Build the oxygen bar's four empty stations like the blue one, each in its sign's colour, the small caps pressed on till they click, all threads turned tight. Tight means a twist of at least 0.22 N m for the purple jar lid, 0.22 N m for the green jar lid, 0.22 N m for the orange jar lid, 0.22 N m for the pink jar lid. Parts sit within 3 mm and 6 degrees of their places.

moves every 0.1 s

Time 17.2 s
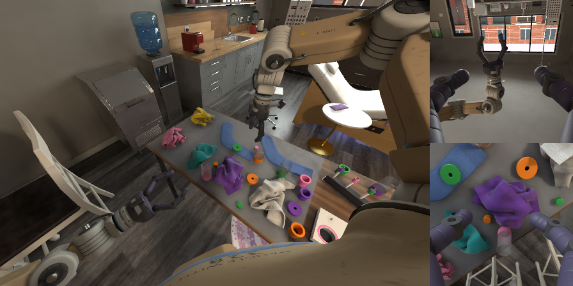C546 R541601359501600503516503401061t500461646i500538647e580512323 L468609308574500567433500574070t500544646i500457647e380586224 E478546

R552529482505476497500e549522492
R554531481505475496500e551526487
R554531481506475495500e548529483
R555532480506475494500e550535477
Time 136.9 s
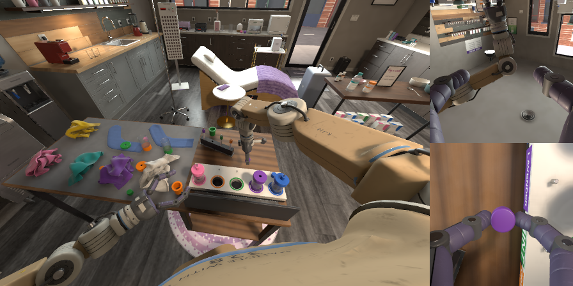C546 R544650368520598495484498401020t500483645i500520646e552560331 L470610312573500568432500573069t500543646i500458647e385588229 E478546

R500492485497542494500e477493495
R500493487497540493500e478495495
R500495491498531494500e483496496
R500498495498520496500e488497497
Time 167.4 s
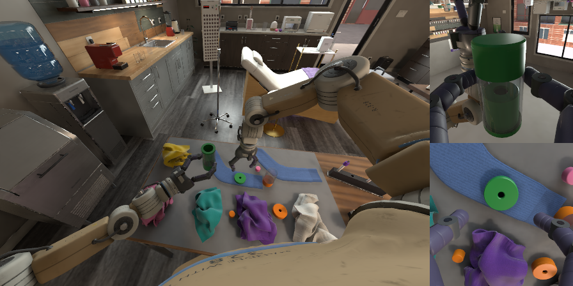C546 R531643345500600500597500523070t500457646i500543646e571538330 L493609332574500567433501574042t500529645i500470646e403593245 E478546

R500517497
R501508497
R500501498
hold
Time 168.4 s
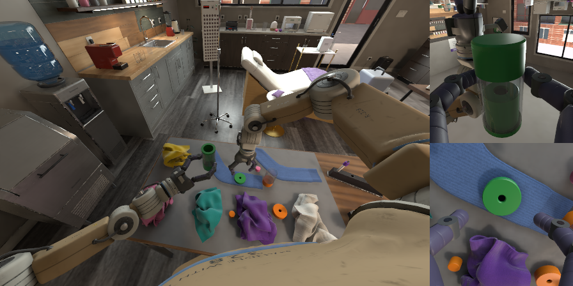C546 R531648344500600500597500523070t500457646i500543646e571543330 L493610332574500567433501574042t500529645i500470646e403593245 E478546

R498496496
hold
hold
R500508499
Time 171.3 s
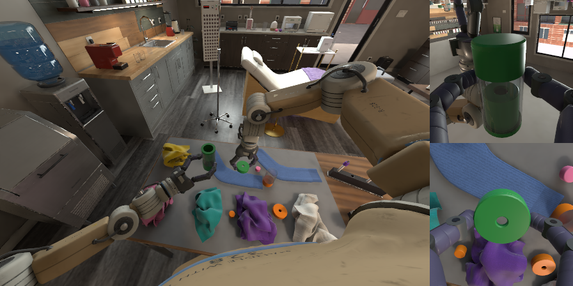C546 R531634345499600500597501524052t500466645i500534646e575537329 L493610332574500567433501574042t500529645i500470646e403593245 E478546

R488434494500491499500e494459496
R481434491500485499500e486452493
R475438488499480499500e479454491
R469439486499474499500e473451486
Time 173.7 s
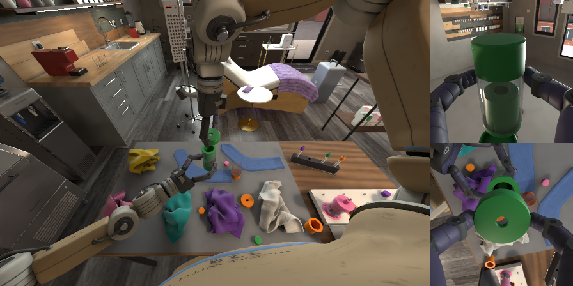C546 R496576331499600500529500596052t500466645i500534646e553494310 L493609331574500567433501574042t500529645i500470646e407593246 E478546

B466451437
B466451437
B467451438
B469453441
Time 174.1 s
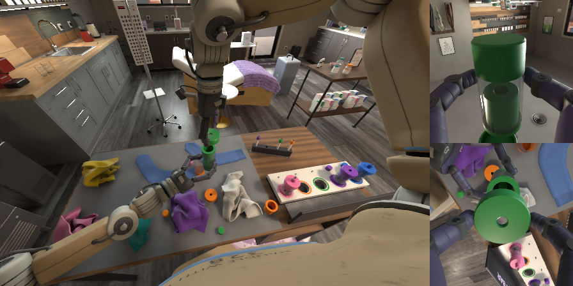C546 R496576331499600500529500596052t500466645i500534646e548494311 L493609331574500567433501574042t500529645i500470646e403593245 E478546

B472458447
B475462452
B480470462
B485477471
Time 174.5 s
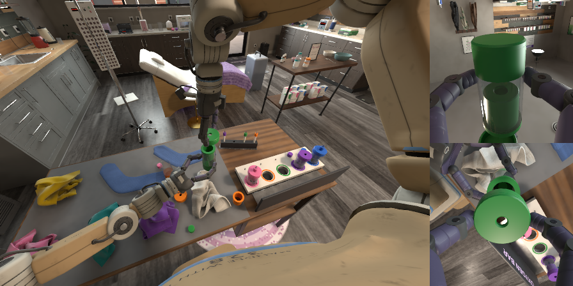C546 R495576331498600500529500596052t500466645i500534646e546494312 L492609332574500567433501574042t500529645i500470646e401593245 E478546

B490484480
B496492491
hold
hold
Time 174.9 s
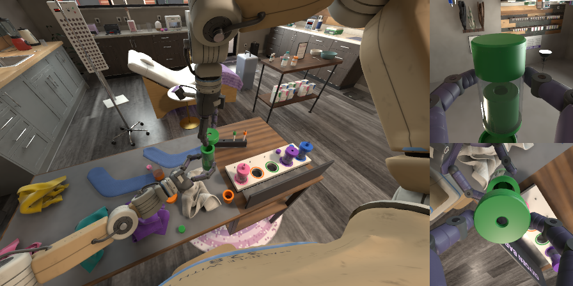C546 R495576331498600500529500596052t500466645i500534646e546494312 L492609332574500567433501574042t500529645i500470646e402593245 E478546

hold
hold
hold
hold
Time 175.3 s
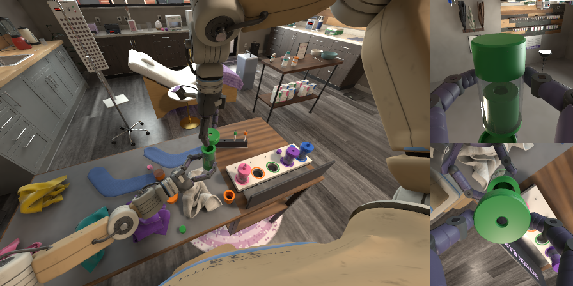C546 R496576331499600500529500596052t500466645i500534646e548494312 L493609332574500567433501574042t500529645i500470646e403593245 E478546

hold
R500499499
hold
hold
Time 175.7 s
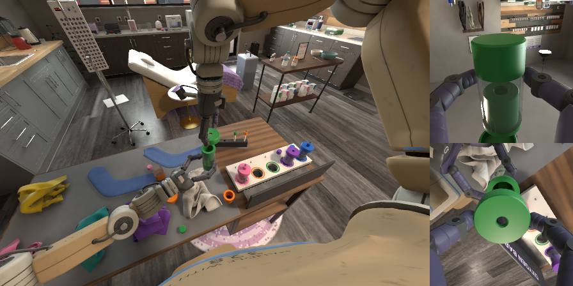C546 R496576331499600500529500596052t500466645i500534646e548494312 L493609332574500567433501574042t500529645i500470646e403593245 E478546

R499509499
R497520500500500501500
R495526501500500502500
R496527501
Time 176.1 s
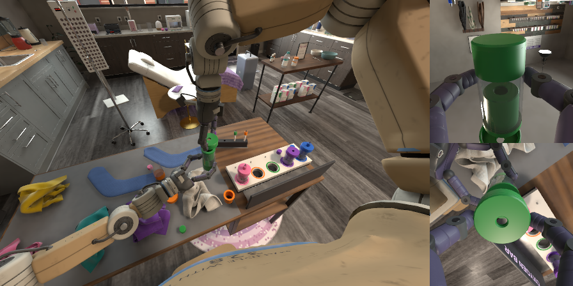C546 R494584332498600500529500596052t500466645i500534646e547498315 L493609332574500567433501574042t500529645i500470646e403593245 E478546

R498521500
R500515499
R501507498
hold
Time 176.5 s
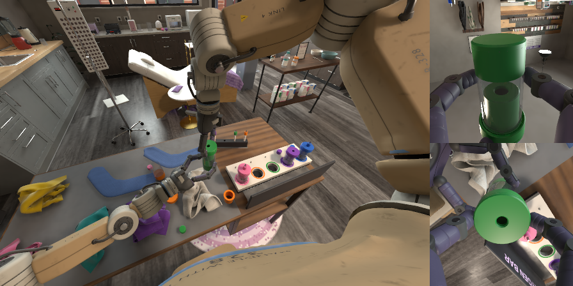C546 R494591332497600500529501596052t500466645i500534646e547502317 L493609332574500567433501574042t500529645i500470646e403593245 E478546

hold
hold
R500499499
R500499499500502500500t500526492i500463487
R500499499500513500500t500530491i500458484
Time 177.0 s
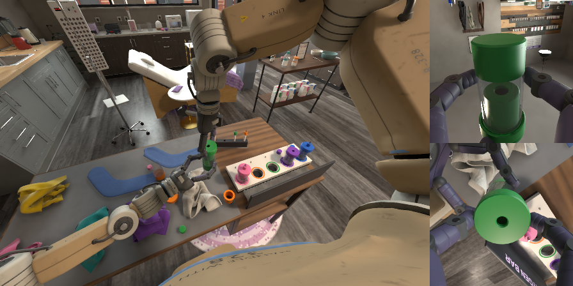C546 R494591332497600500532500595052t500466645i500534646e547502317 L493609332574500567433501574042t500529645i500470646e403593245 E478546

R500499498500526500500t500530490i500457483
R501499498500541500500
R501499499500552500500i500456483
R500499499501557500500
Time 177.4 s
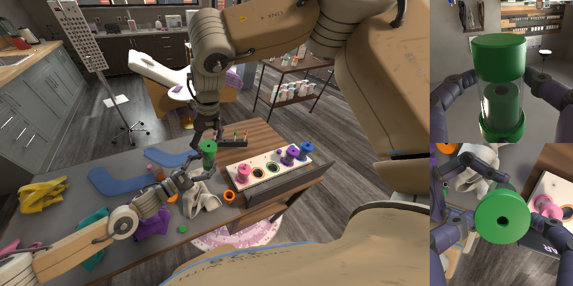C546 R494591332498600502581501558051t500467645i500534646e547505319 L493609332574500567433501574042t500529645i500470646e403593245 E478546

R500499498501558500500e495502500
R500499498501558500500e494499498
R500499498500557500500e493498497
R500499499500559500500e493499497
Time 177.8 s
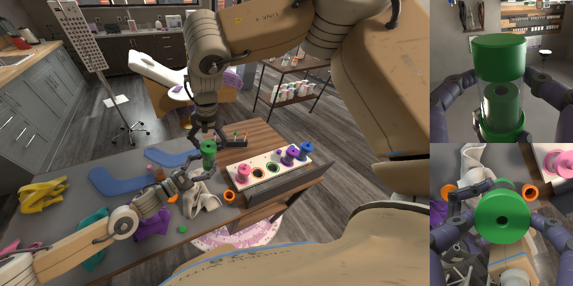C546 R493591332500600503598500480051t500467645i500534646e545505318 L493610332574500567433501574042t500529645i500470646e403593245 E478546

R501499499500557500500e493500497
R501499499501558500500e493499497
R500499499501558500500
R500499498500559500500e494501499
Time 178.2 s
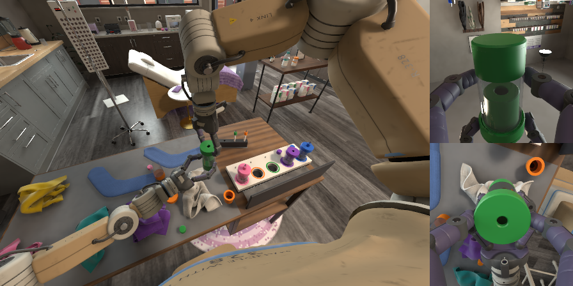C546 R493591332503600502551501414051t500467645i500534646e543505318 L493609332574500567433501574042t500529645i500470646e403593245 E478546

R501500498500558500500e495501498
R501499499500558500500e496500498
R501499499500558500500e497501499
R501499499500558500500
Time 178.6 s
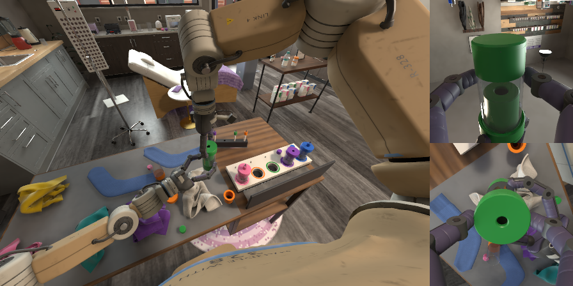C546 R494591332504600500471501404051t500467645i500534646e542504317 L493609332574500567433501574042t500529645i500470646e403593245 E478546

R501499498500559500500e499503502
R501499498500559500500e500502501
R501499498501557500500e500500500
R501499498500557500500
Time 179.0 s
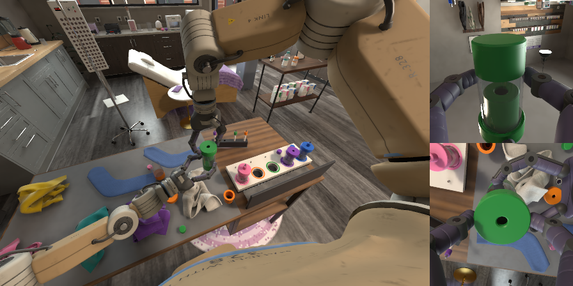C546 R494591332503600498414501448051t500467645i500534646e542505318 L493609332574500567433501574042t500529645i500470646e403593245 E478546

R501499499500558500500e503503503
R501500499500558500500
R501499498500558500500e504501502
R501499498500558500500
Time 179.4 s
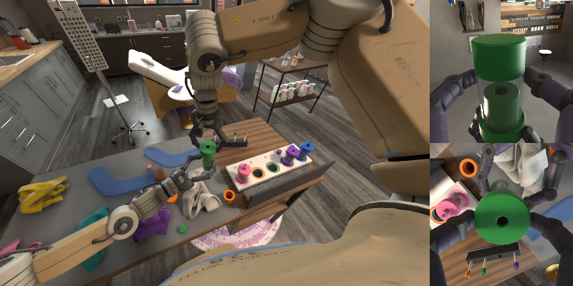C546 R494591332500600497407501537051t500467645i500534646e544507319 L493609332574500567433501574042t500529645i500470646e403593245 E478546

R501499499501556500500e504505504
R501499499500549500500e504504503
R501499498500537500500t500523493i500466489e502499500
R500499498500521500500t500508499i500488498
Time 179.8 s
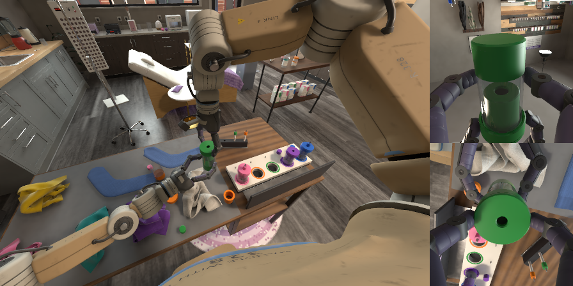C546 R494591332498600498447501585052t500467645i500535646e546507320 L493609332574500567433501574042t500529645i500470646e403593245 E478546

Rt500499500i500501500
Rt500497500i500503500
Rt500495500i500504500
Rt500494500i500505500
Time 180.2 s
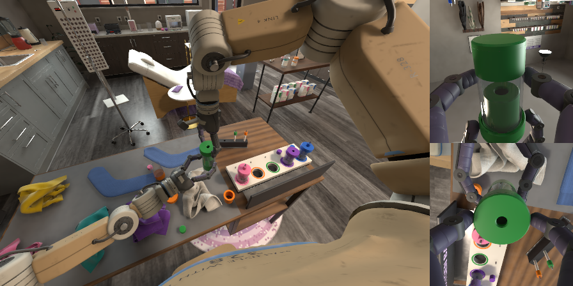C546 R493591332498600497449501586059t500462646i500538646e546507320 L493609332574500567433501574042t500529645i500470646e403593245 E478546

Ri500504500
Rt500498500i500502500
R501499498500498500500
R501499499500488500500
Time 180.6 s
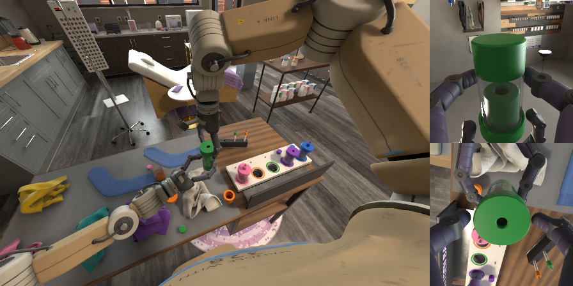C546 R494592332498600497447501585065t500459646i500541646e546507320 L493609332574500567433501574042t500529645i500470646e403593245 E478546

R501499499500474500500
R500498499501460500500
R500498498501450500500e492490492
R500499498500445500500
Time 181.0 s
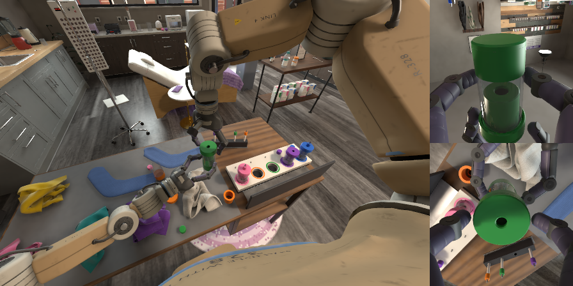C546 R494591332500600497408501540065t500459646i500541646e545505318 L493609332574500567433501574042t500529645i500470646e403593245 E478546

R500499498500444500500
R501499499500443500500e492490490
R501498499500443500500
R501498498500444500500
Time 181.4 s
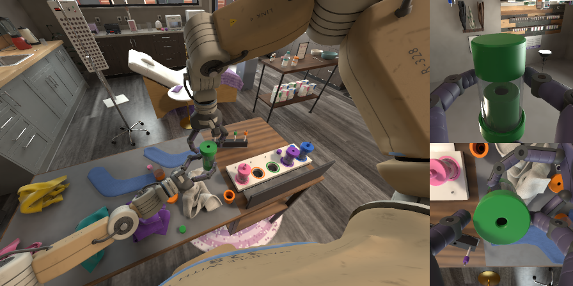C546 R494591332502600498409501459065t500459646i500541646e542500314 L493609332574500567433501574042t500529645i500470646e403593245 E478546

R500498498500444500500
R500499498500443500500e496498497
R500499499500444501500e499502501
R501499499500444501500e500502502
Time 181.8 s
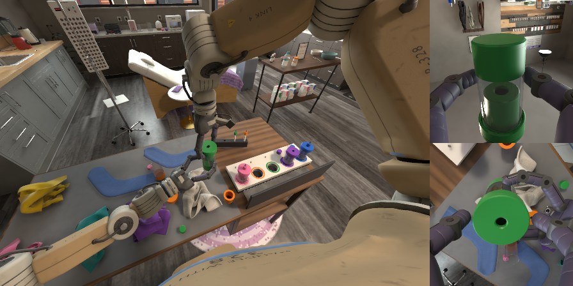C546 R493591332502600500466500406065t500459646i500541646e541498312 L493609332574500567433501574042t500529645i500470646e403593245 E478546

R501499499500443501500
R501498499500442500500e500501501
R501499498500444500500
R501499498500444500500e501501501
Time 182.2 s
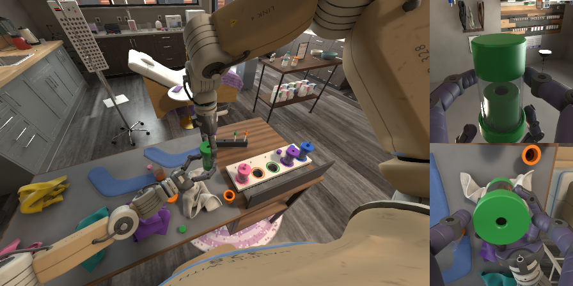C546 R494592332502600501546500411065t500459646i500541646e541498312 L493609332574500567433501574042t500529645i500470646e403593245 E478546

R501499499500443501500
R501499499500444500500e501501501
R501498499500443500500e500503502
R500498498499442500500
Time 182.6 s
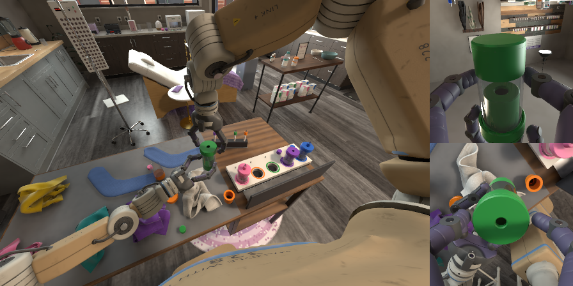C546 R494591332500600501596500473065t500459646i500541646e542497312 L493609332574500567433501574042t500529645i500470646e403593245 E478546

R500499498499442500500e500502502
R500499498500444500500
R501499499500444500500e500503502
R501499499500444500500e499504502
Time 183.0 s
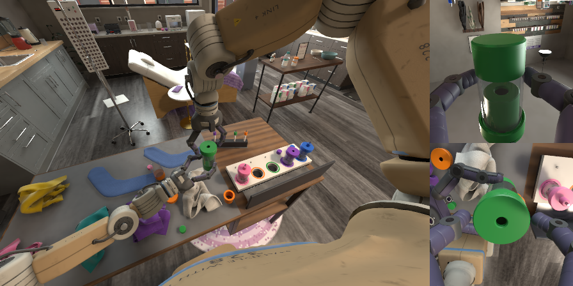C546 R494591332500600501586500551065t500459646i500541646e543497312 L493609332574500567433501574042t500529645i500470646e403593245 E478546

R501499499499443500500
R501498499500442500500e497502501
R500498498500445500500
R500499498500454500500
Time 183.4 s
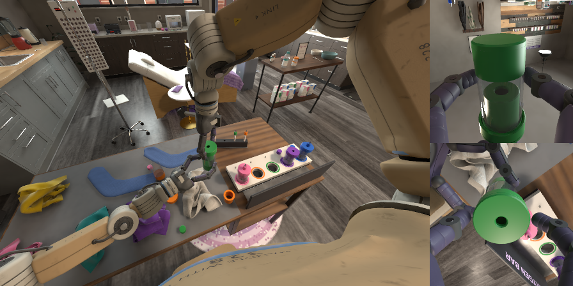C546 R494591332500600500531500595065t500459646i500541646e543497312 L493609332574500567433501574042t500529645i500470646e403593245 E478546

R500499499500466499500t500505500i500495500
R501498499500481500500
R501498499500493500500t500505500i500495500
Rt500505500i500495500
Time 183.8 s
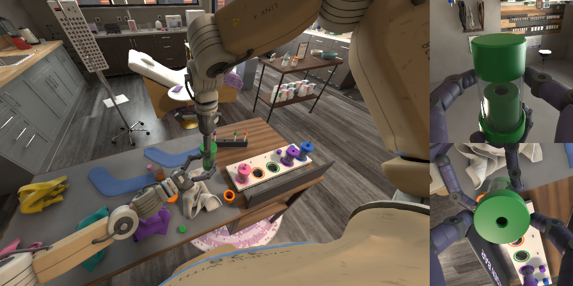C546 R494591332500600500499500600057t500463646i500537646e542496311 L493609332574500567433501574042t500529645i500470646e403593245 E478546

Rt500505500i500495500
Ri500492499
Rt500516496i500475494
Rt500527492i500461486
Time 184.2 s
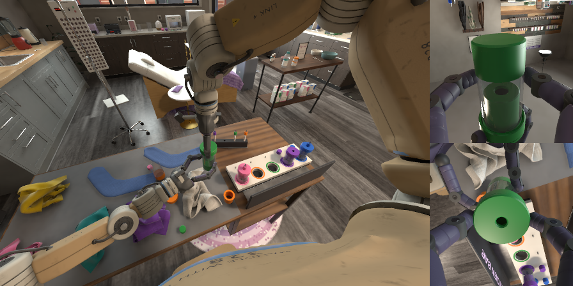C546 R494591332500600500499500600052t500466646i500534646e542496311 L493609332574500567433501574042t500529645i500470646e403593245 E478546

Rt500530490i500458483
Rt500531489i500457482
hold
Rt500530490
Ri500456482
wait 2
R501499498
R502499498
hold
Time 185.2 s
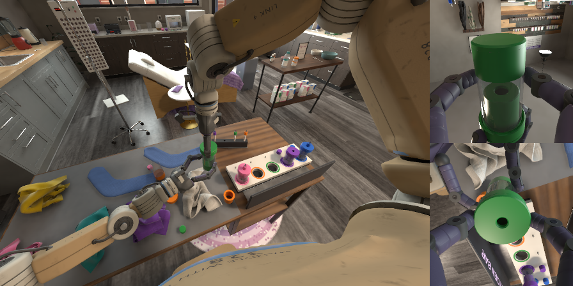C546 R494591332500600500499500600051t500467645i500534646e542496311 L493609332574500567433501574042t500529645i500470646e403593245 E478546

R501498499
hold
hold
R501499499500512500500
R501499499500526500500
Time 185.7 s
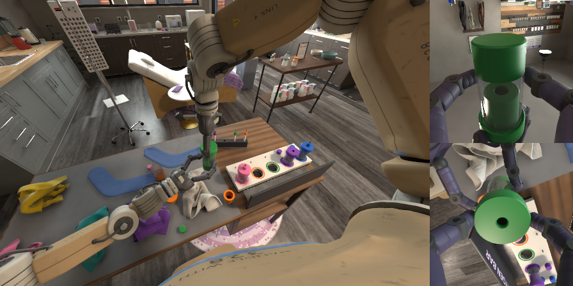C546 R494591332500600500510500599051t500467645i500534646e542496311 L493609332574500567433501574042t500529645i500470646e403593245 E478546

R501499499500540500500
R501498499500550500500
R501499499500555500500
R501499499500556500500
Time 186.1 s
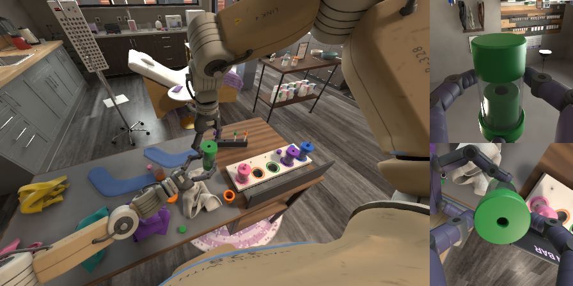C546 R494592332500600499573501568051t500467645i500534646e544500315 L493609332574500567433501574042t500529645i500470646e403593245 E478546

R501499499500556500500
R501499499500555500500
R502499499500555500500
R502499498500556500500
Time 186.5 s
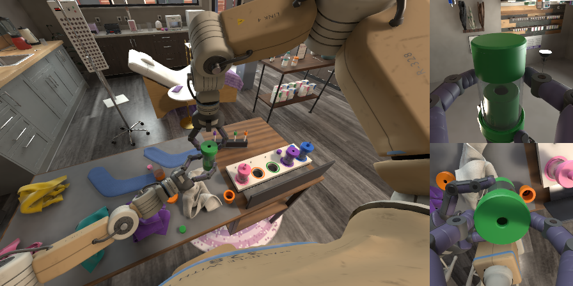C546 R494592332499600499600501495051t500467645i500534646e546504318 L493609332574500567433501574042t500529645i500470646e403593245 E478546

R501499498500556500500
R501499498500555499500e498505502
R501499498500556499500e498501500
R501498497500556500500e498499499
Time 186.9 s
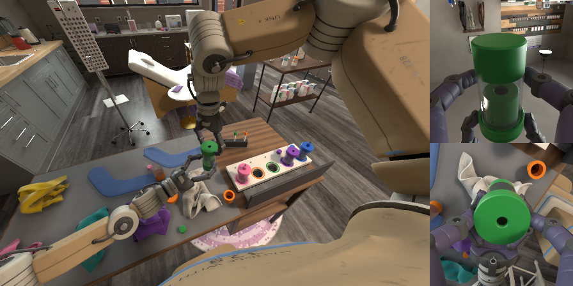C546 R494592332499600500566501425051t500467645i500534646e546506319 L493609332574500567433501574042t500529645i500470646e403593245 E478546

R501499497499555500500e499501500
R501499498499557500500e499502500
R501499498500556500500e498501500
R501499498500555500500e498501500
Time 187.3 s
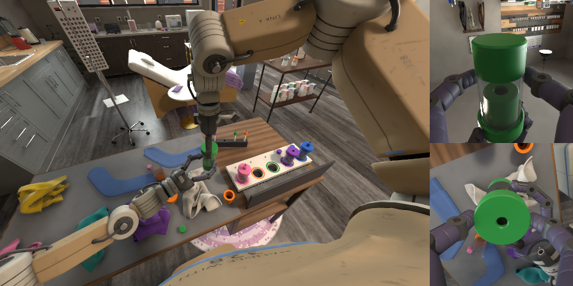C546 R494592332499600501492500400051t500467645i500534646e546506319 L493609332574500567433500574042t500529645i500470646e403593245 E478546

R501498497500555500500e498499499
R501499497500556500500e497501500
R501499498500556500500e497500499
R500499498500556500500e497500499
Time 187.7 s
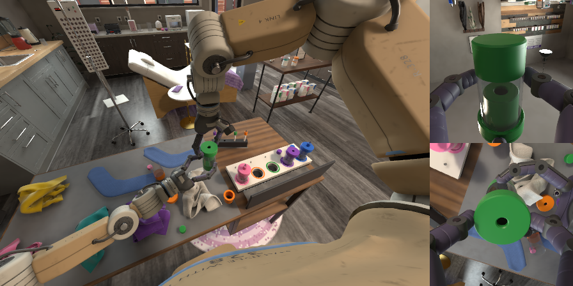C546 R494592332499600501429500429051t500467645i500534646e546506319 L493609332574500567433500574042t500528645i500470646e403593245 E478546

R500499498500556500500e496500499
R500498498500557500500e496501500
R501499498500557500500e496500499
R501499499500556500500
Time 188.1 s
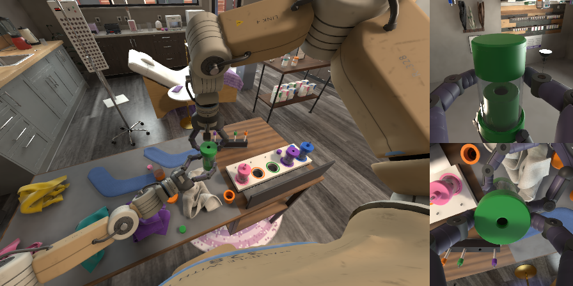C546 R494592332500600501400500502051t500467645i500534646e545506319 L493609332574500567433501574042t500528645i500470646e403593245 E478546

R501499499500555500500e497501499
R500499499499554500500
R500498498500545500500
R501498498500534500500t500523494i500466489
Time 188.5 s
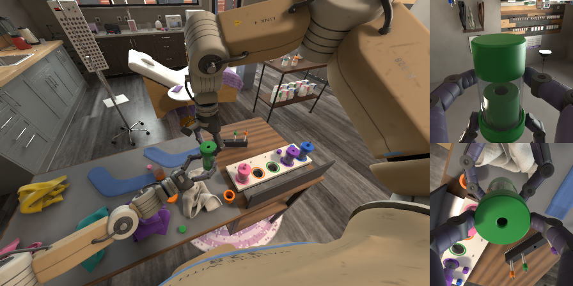C546 R494592332500600501432500573051t500467645i500534646e545507320 L493609332574500567433501574042t500529645i500470646e403593245 E478546

R501498499500519500500t500508499i500488498
R501499499500507500500t500499500i500501500
R501499498t500497500i500503500
Rt500495500i500504500
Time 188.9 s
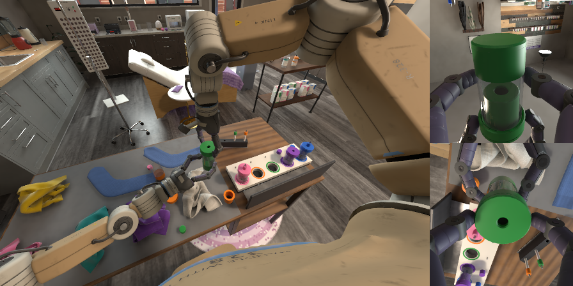C546 R494592332500600501441500581056t500465646i500537646e545508320 L493609332574500567433501574042t500529645i500470646e403593245 E478546

Rt500493500i500504500
Rt500495500i500504500
Ri500502500
R500499499500498500500
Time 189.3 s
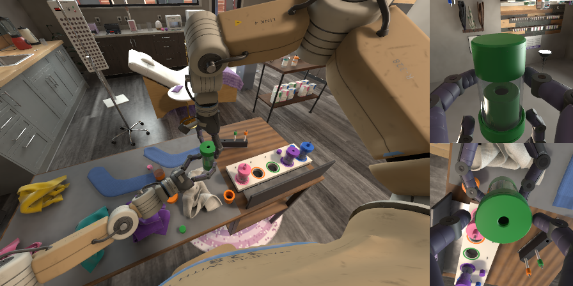C546 R494592332500600501441500580066t500459646i500541646e545508320 L493609332574500567433501574042t500529645i500470646e403593245 E478546

R500498499500489500500i500499500e498496497
R501498498500477500500
R501498498500463500500
R501499498500454500500
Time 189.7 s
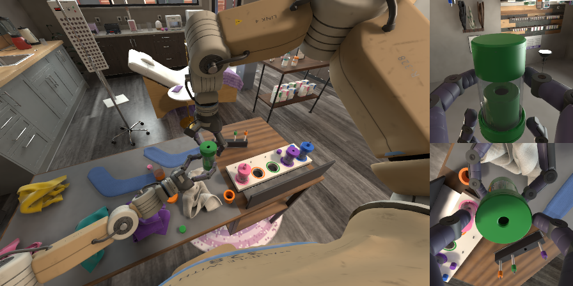C546 R494592332500600501414500552065t500459646i500541646e545506319 L493609332574500567433501574042t500529645i500470646e403593245 E478546

R501499499500449500500e498491495
R501499499500448500500
R501498499500448500500
R501499498500449500500
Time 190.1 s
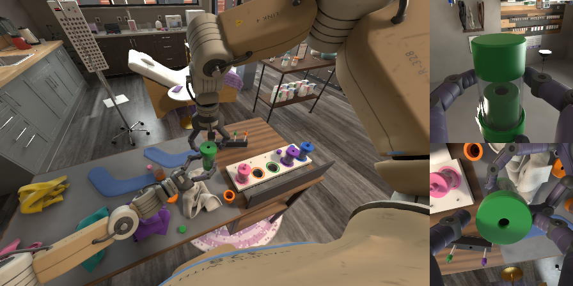C546 R494592332500600501401500489065t500459646i500541646e545503317 L493609332574500567433501574042t500529645i500470646e403593245 E478546

R500498499500448500500e497492493
R500498499500448500500
R501498499500448500500
R501499499500448500500
